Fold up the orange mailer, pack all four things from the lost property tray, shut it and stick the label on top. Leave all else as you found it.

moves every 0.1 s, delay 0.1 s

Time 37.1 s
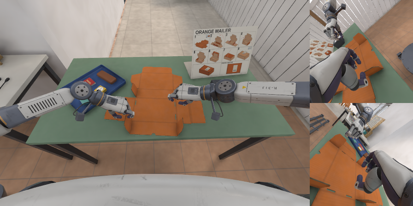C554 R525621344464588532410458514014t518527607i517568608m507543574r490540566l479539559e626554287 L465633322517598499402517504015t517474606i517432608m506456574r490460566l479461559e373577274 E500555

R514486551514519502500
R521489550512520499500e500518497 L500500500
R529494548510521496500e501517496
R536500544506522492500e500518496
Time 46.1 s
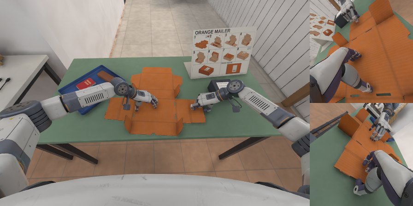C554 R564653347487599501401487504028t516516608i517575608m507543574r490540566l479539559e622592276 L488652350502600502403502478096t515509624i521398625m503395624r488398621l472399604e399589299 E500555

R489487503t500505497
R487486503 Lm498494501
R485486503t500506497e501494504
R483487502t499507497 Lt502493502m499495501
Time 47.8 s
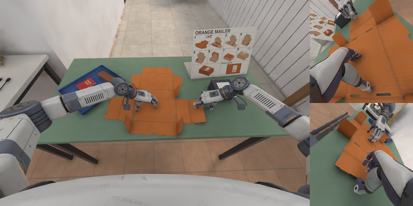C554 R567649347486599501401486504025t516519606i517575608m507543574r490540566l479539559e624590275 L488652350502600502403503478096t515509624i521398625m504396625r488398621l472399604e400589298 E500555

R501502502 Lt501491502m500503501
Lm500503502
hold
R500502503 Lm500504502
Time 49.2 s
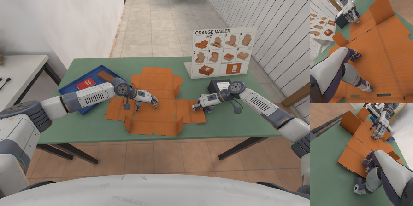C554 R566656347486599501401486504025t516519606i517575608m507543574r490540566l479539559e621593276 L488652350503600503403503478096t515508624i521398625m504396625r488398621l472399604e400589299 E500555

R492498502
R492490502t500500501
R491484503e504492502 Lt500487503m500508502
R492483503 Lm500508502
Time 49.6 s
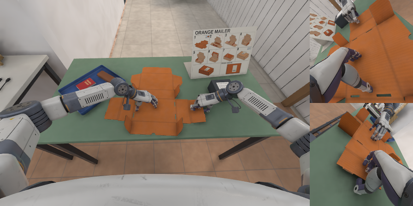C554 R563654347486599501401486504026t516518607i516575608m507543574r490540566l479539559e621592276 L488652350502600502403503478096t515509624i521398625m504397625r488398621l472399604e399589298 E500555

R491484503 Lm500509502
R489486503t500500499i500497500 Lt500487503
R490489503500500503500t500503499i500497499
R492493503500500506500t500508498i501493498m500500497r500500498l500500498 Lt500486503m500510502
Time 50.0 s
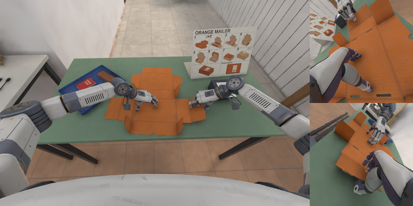C554 R560648347486599501401486504026t516518607i516574608m507543574r490540566l479539559e622590277 L488652350502600502403503478096t515509624i521398625m504397625r488398621l472399604e400589298 E500555

R495497502500500508500t501513497i502490496r500500497l500500497
R496499503500500508500t502514496i502489496m500500497r500500497l501500497
R498501502500500507500m500500497r500500497l501501497 Lt500487502
R499503502500500506500m500500497r500500497 Lm500511502
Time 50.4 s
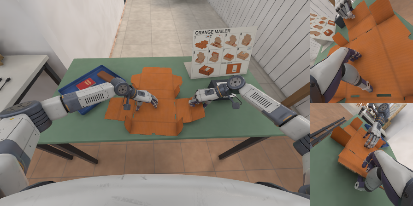C554 R557645347476597501403476504007t517531604i519562603m507543571r490540563l479539556e622592276 L488652350502600502403503478096t515508624i521398625m504397625r488398621l472399604e399589298 E500555

R500503502500500506500t500502500i500500501m500500497r500500497l500500498 Lt500486502
R499504502500500505500m500500497r500500497l500500498
R500504503500500505500m500500497l500500498
R501503503500500504500m500500497r500501497l500501498 Lt500485503m500511502
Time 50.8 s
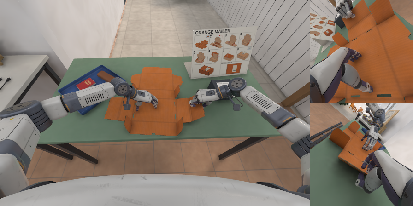C554 R557646347469595502405469504004t517533604i519561604m507543567r491540559l479540553e621594275 L488652350502600502403503478096t515509624i521398625m504397625r488398621l472399604e400589298 E500555

R502502502499500503500m500500497l500501498
R503502502t500501499i500500499 Lm500512502
R504501502m500501498r499501499l500501499 Lt500484503
R505501502t500502498i500498499
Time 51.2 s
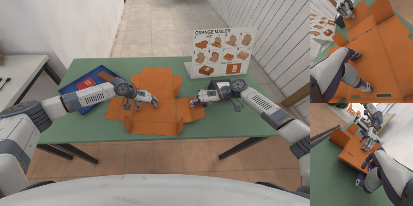C554 R558646347466594501406466504004t518534604i519561603m507543563r491541557l479541551e621594274 L488652350502600502403503478096t515509624i521398625m504397625r488398621l472399604e400589298 E500555

Rt500504498i500496499m500502499r499502499
R502500503t502513496i502488498m500501500
R496490503 Lm500513502
R491477503t501512495i501491498r500501500 Lt500483503
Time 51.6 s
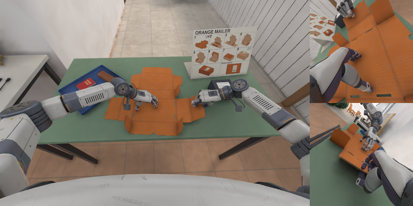C554 R559645347466594501406466504000t518537603i520555603m507545562r490542556l478542551e621594274 L488652350502600502403503478096t515509624i521398625m504397625r488398621l472399604e400589299 E500555

R483470503t501514493i501490496
R477470504500500499500t502515492i502490495e502489508
R474476504499500494500t502516491i502489494 Lm501513502
R473481504499500487500 Lt500483503m501514502
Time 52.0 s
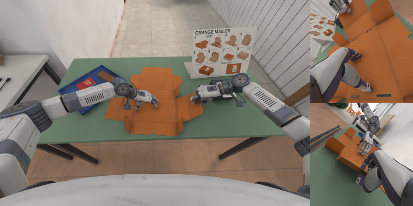C554 R552635348467594502406467504000t518537605i520552605m507546563r490543556l478542551e622590277 L488652350502600502403503478096t515509624i521398625m504397625r488398621l472399604e400589299 E500555

R472487504498500482500
R471489504499500481500 Lt500482503
R471492504498500480500i501492494
R470495504498500480500
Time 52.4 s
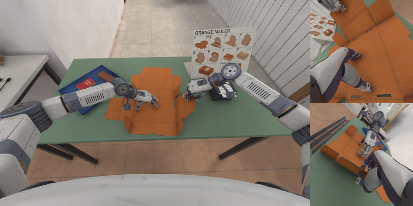C554 R543629348489599501401489503000t518537606i520552605m507547563r490543556l478542551e618585287 L488652350502600502403503478095t515508624i521398625m504398625r488398621l472399604e400589299 E500555

R466498504499501480500
R461501504499501482500 Lt500483503
R459506504499501488500 Lm500515502
R460510504499500494500 Lt500484503
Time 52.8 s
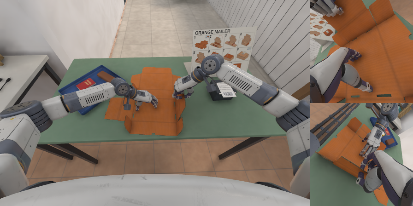C554 R531627349515599500401514504000t518537606i521552605m507547563r490543556l478542551e607583299 L488652350502600502403503478095t515508624i521398625m504397625r488398621l472399604e400589299 E500555

R463514504t502517490e473506517
R468516504499500500500e477506513 Lt500485503
R486508503i500492495 Lm501515502
R508498502m500498499
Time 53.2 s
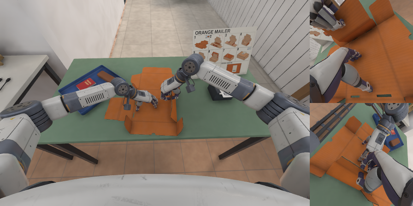C554 R518631349518598500402518504000t518536606i521550604m506547564r490543556l478542551e599585304 L488652350502600502403503478095t515508624i521398625m504398625r488398621l472399604e400589299 E500555

R526491502i500494496
R533492501t503518489
R535496501500500504500t503518488 Lm500516502
R536500501500500509500
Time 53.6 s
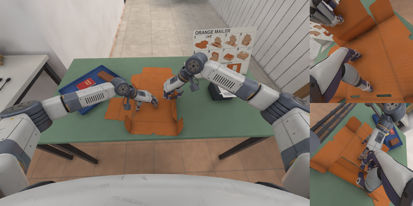C554 R527627349517598500402517504000t518537606i521551604m506547564r490543556l478542551e607583300 L488652351502600502403503478095t515508624i521398625m504398625r488398621l472399604e400589299 E500555

R535505501500500513500
R534507501500500516500
R530510501500500517500 Lm501516502
R527511501500500517500t502515491i500493497 Lt500486502
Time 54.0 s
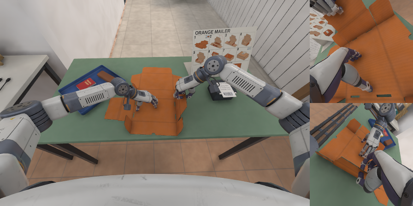C554 R537627348503600501400503504000t518537606i521552604m506546564r490543556l478542551e615584292 L488652350502600502403503478095t515508624i521398625m504398625r488398621l472399604e400589299 E500555

R518509502500500512500t501507497i500497499 Lm501516502
Rt500499500i500501500m500501500
R502504503t500497500i500503500m500501500 Lm501516502
Rt500495499i500505500 Lt501485503
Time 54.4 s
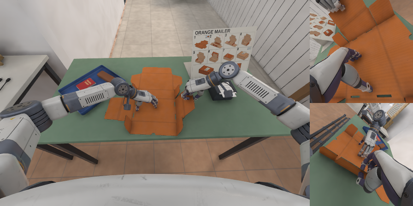C554 R544629348486599501401486504000t518536606i521552604m506546563r490543556l478542551e620586284 L488652350502600503403503478095t515509624i521398625m504398625r488398621l472399604e399589299 E500555

Rt499492499i499512502m500500502r500498503l500499503
Rt499491501i498511503m500499505r500499503
Rt500495501i498509503m500497508r500498506l501498506 Lt500486503
R500501502t500497501i498506502m500499505r500499504l500499504
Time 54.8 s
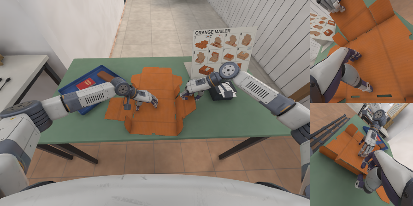C554 R544629348486599501401486504014t517526606i519565606m506546567r490542559l478541553e620586284 L488652350502600502403503478095t515508624i521398625m504398625r488398621l472399604e400589299 E500555

R502494502500500501500t500498500i498504501m500499504l500500503 Lt500487503
R505484502t499497500i498504500m500499503r500500502l500500502 Lm500516502
R507477502500500502500t499497500i499503500r500500502
R507476502499500502500r500500502e507488499
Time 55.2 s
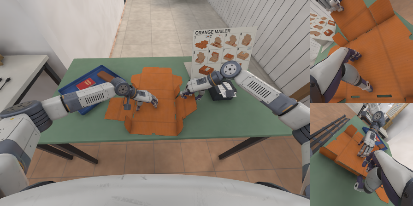C554 R545625348485599501401485504019t517523606i517571607m506544573r490541563l478540558e622584283 L489652350503600502403503478094t515508624i521398625m504398625r488398621l472399604e400589298 E500555

R505484502t500499500m500500501r500500502l501500501 Lt500488502
R502492503
Lt500489502
Rl500500501
